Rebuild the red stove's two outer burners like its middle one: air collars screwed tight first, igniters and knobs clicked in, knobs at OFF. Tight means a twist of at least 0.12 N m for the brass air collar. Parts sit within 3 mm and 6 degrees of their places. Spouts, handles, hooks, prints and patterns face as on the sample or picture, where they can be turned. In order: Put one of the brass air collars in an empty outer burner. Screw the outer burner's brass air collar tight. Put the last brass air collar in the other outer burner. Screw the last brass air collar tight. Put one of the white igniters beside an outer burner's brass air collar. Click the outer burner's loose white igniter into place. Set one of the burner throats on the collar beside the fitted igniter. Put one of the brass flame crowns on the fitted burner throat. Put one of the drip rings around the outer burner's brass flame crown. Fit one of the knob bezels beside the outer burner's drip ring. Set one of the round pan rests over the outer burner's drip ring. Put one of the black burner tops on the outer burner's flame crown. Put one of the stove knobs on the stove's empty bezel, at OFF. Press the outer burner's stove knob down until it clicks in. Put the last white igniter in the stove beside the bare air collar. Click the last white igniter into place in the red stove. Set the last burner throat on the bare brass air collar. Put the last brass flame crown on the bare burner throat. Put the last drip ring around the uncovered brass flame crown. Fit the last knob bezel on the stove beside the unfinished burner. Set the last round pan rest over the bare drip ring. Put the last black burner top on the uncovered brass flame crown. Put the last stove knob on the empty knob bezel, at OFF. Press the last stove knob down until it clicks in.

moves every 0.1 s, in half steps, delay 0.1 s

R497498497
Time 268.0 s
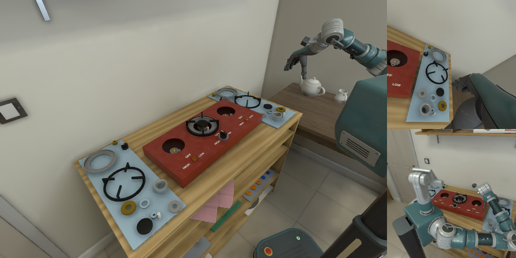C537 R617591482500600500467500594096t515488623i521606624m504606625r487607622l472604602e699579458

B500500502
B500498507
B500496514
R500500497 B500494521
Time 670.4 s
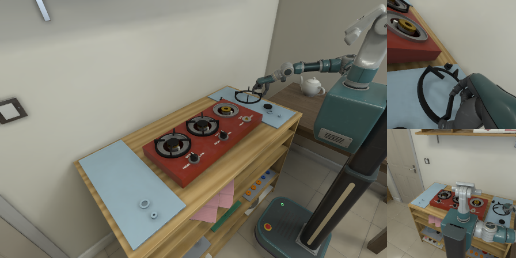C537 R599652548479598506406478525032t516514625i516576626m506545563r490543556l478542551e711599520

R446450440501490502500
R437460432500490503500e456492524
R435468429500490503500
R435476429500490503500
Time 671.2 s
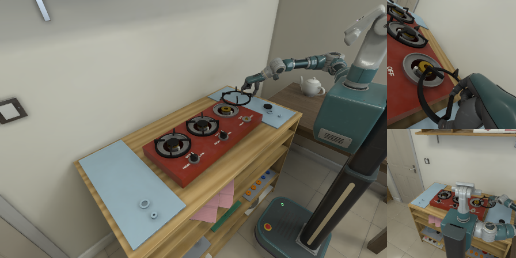C537 R572639520477597503403477511032t516514625i516576626m506545563r490543556l478542551e690598529

R435500429502490503500e423500512
R444506437501492504500e435504507
R455510449500494503500
R471512466
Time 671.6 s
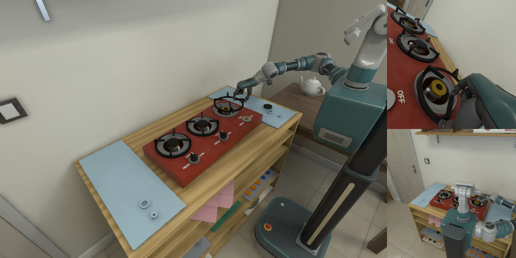C537 R559640507477597502403477504032t516514625i516576626m506545563r490543556l478542551e673598532

R485510481
R495506491
hold
hold
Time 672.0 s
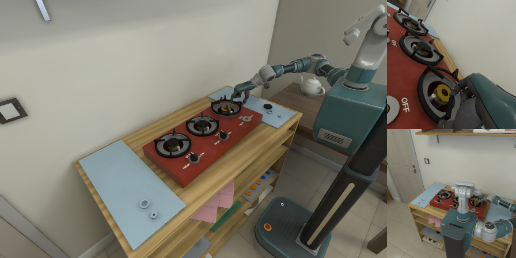C537 R556643503477597501403477503032t516514625i516576626m506545563r490543556l478542551e668600532

hold
R500498497
R502502496498498501500
R502504496498496501500
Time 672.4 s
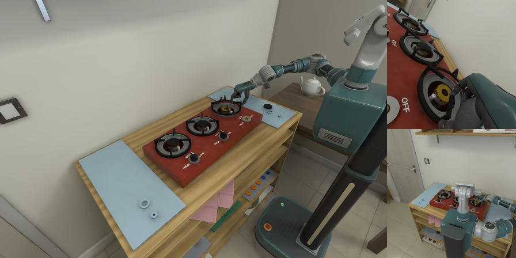C537 R556643503476597501403476503032t516514625i516576626m506545563r490543556l478542551e667600532

R502506499500494500500
R502506499
R500506497500498500500
R501506494
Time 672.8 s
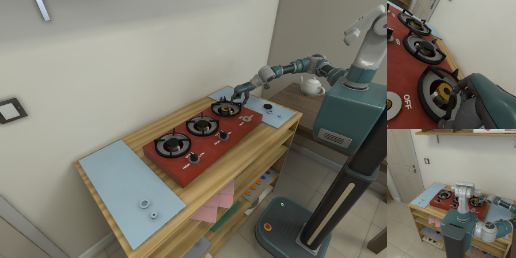C537 R556645503477597500403477500032t516514625i516576626m506545563r490543556l478542551e668600532

R499508496500498503500
R500508497
R502506499
R500506497
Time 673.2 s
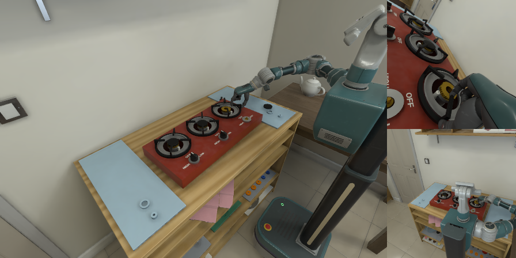C537 R556647503477597499403477499032t516514625i516576626m506545563r490543556l478542551e668602532

R500506497
hold
R500500497
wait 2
R499500496500500500500t502518497i501483496
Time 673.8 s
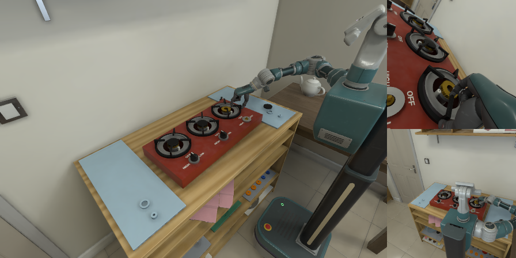C537 R556648503477597500403477499032t516514625i516576626m506545563r490543556l478542551e668603532

Rt500506499i500494499
R500500497500500500500t500499500i500501500
Rt500499500
Rt500498500i500502500
Rt500498500i500502500
Rt500496500i500505500m500500502r500499501l500499501
